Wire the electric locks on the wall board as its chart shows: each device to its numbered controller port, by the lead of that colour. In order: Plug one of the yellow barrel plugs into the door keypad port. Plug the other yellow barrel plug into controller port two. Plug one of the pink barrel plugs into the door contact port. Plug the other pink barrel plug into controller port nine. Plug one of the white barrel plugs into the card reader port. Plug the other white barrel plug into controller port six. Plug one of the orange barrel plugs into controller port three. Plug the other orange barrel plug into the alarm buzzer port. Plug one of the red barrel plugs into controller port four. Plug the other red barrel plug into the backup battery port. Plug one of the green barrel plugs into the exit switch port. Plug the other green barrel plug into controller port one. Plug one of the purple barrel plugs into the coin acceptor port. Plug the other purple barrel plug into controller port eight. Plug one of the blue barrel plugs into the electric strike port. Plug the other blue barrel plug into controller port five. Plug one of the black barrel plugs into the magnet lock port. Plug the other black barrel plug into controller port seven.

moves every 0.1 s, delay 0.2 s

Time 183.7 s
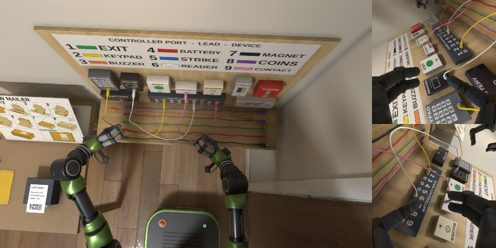C578 R508772297432506574459414469048t500467630i512532631m488532631e541758164 L435746302580510559462585537047t500532629i512468630m488468631e426757187

hold
L499501491494490491500t500506508i500494508m500494507
L498502484487480481500t500513516i500486516m500486516
L498503477482473474500t500520514i500479514m500479514
R500497495500500501500 L498503476481470472500t500520508i500485507m500485507
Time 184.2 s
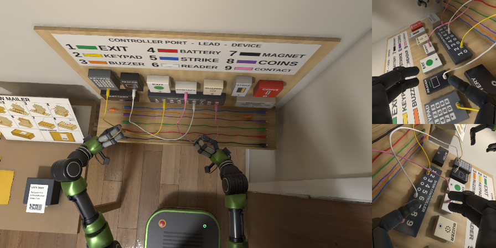C578 R508772297432506574459414469048t500467630i512532631m488532631e541758164 L435746301577508563464588532055t500536634i512464635m488464635e426757186

R494491482498501506500 L498503476482469471500t500514502i500488502m500488502
R487483466496501511500 L498503477482468471500i500493501
R481477454493502515500 L498503477483468471500t500503500
R476475450492502518500 L498502477483467471500
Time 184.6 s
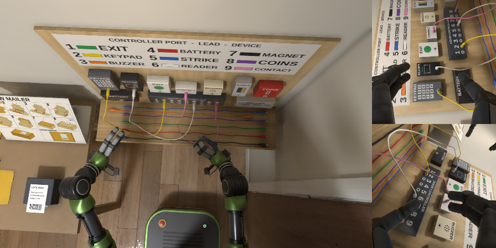C578 R507771294433505574461413470048t500467630i512532631m488532631e542757163 L434747294552503585490599503097t500558645i512444646m488444646e432758171

R467478456489502521500 L498502477484467471500
R458483466486502525500 L498502478484467471500
R449489481483502527500 L497503480485467471500
R442495492480502528500 L496503482485466471500
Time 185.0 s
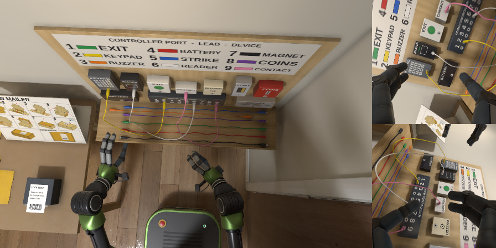C578 R498763279435499576480404481048t500467630i512532631m488532631e544756149 L432748286518509598526596486102t500560645i512441647m488441647e435756157

R439498499478503527500 L494504485486466471500
R437499502476503525500 L491504488486466471500
R437500503475503523500 L489505491487466471500
R437502503473502522500 L487505494487465471500
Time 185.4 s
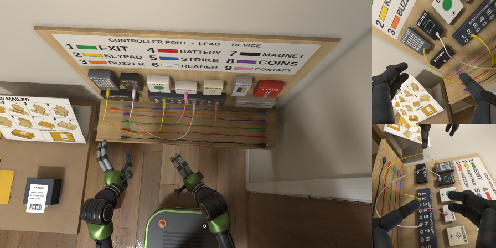C578 R479761276439496579512401505048t500467630i512532631m488532631e548756152 L430750281485525596561579489102t500560645i512441647m488441647e433754150

R440509503472502520500 L485506497487465471500
R443518503472501517500 L484506499487465471500
R448528503473501515500 L483507500487465471500
R454533502475501512500 L481507501487465472500
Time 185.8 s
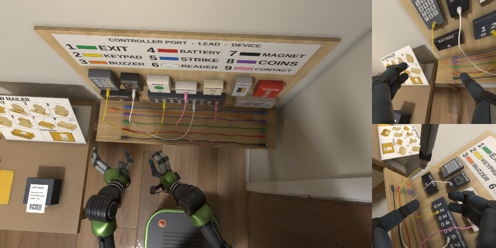C578 R457764277442508581538415537048t500467630i512532631m488532631e542758167 L424752279460551576586550512102t500560645i512441647m488441647e431756158

R469525501482501508500 L480507502487465472500
R484514500 L480507502488465472500
R495504499 L480508503488464472500
L480510505489464472500
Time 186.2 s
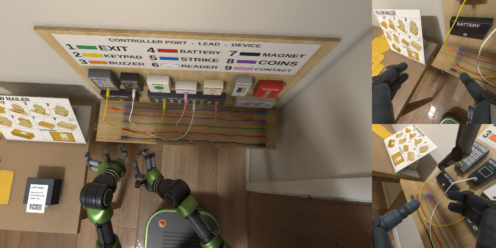C578 R445773277441520578547430553048t500467630i512532631m488532631e538757173 L418755279455572553588527539102t500560645i512441647m488441647e431757169

L479514508489464473500
L478519513489464473500
L478526520490464473500
L479533526491464474500
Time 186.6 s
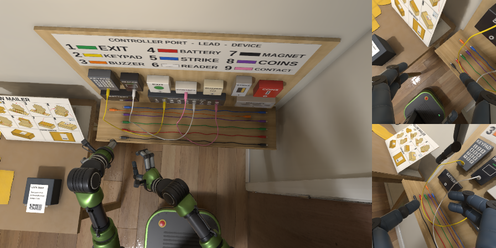C578 R444773277441521578547431555048t500467630i512532631m488532631e537757174 L411760280465591524570508571102t500560645i512441647m488441647e430757183

L482540533492466476500
L486545537494470480500
L492547541496475485500
L498548542498479490500
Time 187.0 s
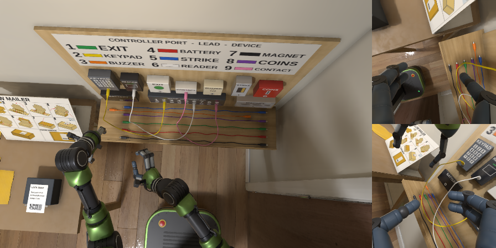C578 R444773277441521578547431555048t500467630i512532631m488532631e537757174 L405772289489599504537500593102t500560645i512441647m488441647e426755195

L505547544499484494500
L510547544500488498500
L513546545501491500500
L513544542502492502500
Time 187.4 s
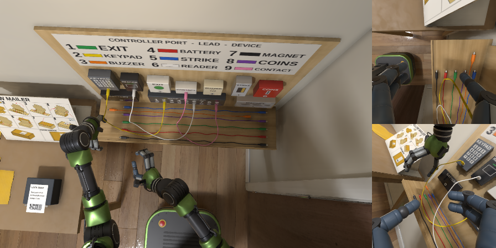C578 R444773277441521578547431555048t500467630i512532631m488532631e537757174 L404789304501600499514501599102t500560645i512441647m488441647e423752204

L510531530
hold
hold
hold
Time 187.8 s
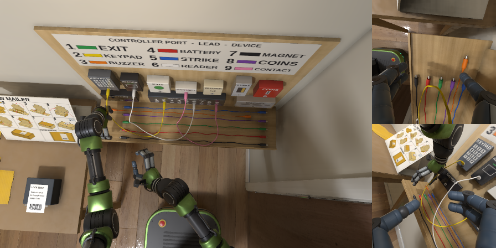C578 R444773278441521578547431555048t500467630i512532631m488532631e537757174 L407802317501600499505501600102t500560645i512441647m488441647e423748214

hold
hold
hold
hold
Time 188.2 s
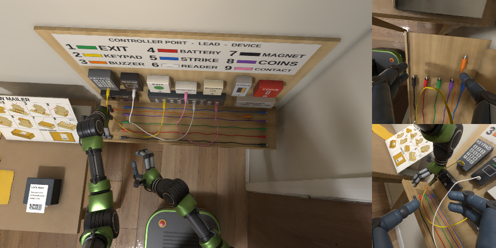C578 R444773277441521578547431555048t500467630i512532631m488532631e537757174 L407802317500600500505500600102t500560645i512441647m488441647e423748215

R501499501 L502500500
hold
hold
R501500499 L501499500
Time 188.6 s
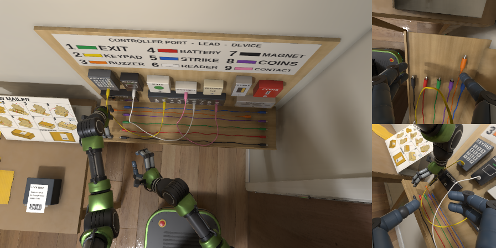C578 R444773278441521578547431555048t500467630i512532631m488532631e537757175 L408803318500600500505500600102t500560645i512441647m488441647e423748215

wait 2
R501499499
L501501503t500501500i500499500m500498500
L502507509
L503511514m500499500
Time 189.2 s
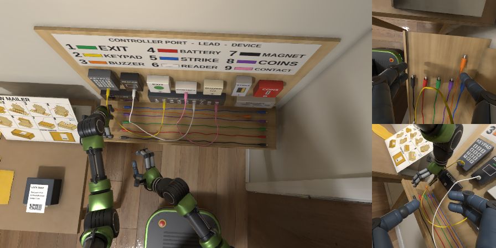C578 R444773278441521578547431555048t500467630i512532631m488532631e537757175 L408803318500600500505500600102t500560645i512441647m488441647e423748215

L503514516
L503513515
L502511512
L502509508
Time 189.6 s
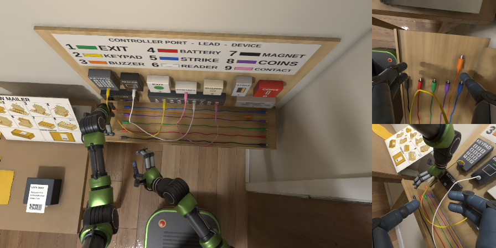C578 R444773278441521578547431555048t500467630i512532631m488532631e537757175 L408807323500600500505500600104t500561645i512440647m488440647e423745221

L501508503
L501508501
L501508500
L501507497t500497501i500501500m500501500
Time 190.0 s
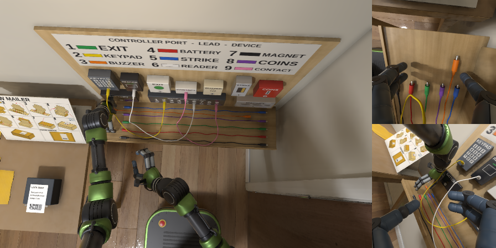C578 R444773278441521578547431555048t500467630i512532631m488532631e537757175 L409810326500600500505500600104t500561645i512440647m488440647e422743223

L501504494t500489501i500507501m500507501
L500501491t500496500i500505500m500505500
L500499490t500498500i500502500m500502500
L500499489t500492500i500507500m500507500
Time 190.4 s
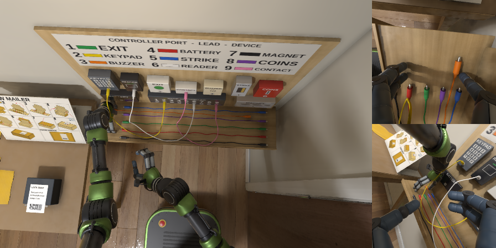C578 R444773278441521578547431555048t500467630i512532631m488532631e537757175 L409813325500600500505500600095t500555646i512443647m488443647e423744222

L500499489500499500500t500481499i500515500m500514500
L500499489t500481499i500515500m500515500
L500500489t500479497i500519499m500519499
L500500489t500508500i500497499m500497499
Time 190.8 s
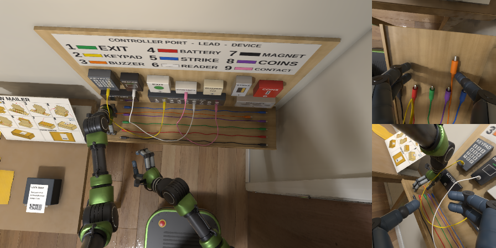C578 R444773278441521578547431555048t500467630i512532631m488532631e537757175 L408813322500600500505500600072t500543646i512454647m488453647e423746219

L500499489i500492500
L500497491t500515501m500490500
L500492494t500506500i500496500m500496500
L500487499t500492490i500510489m500510489
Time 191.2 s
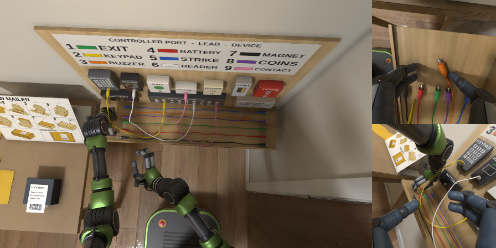C578 R444773278441521578547431555048t500467630i512532631m488532631e537757175 L408813319500600500505500600068t500542645i512457647m488457646e423747216

L500484502t500488487i500512488m500512488
L500484504t500487486i500513486m500513486
L500484505t500488491i500511492m500511492
L499483507t500489496i500510496m500511496
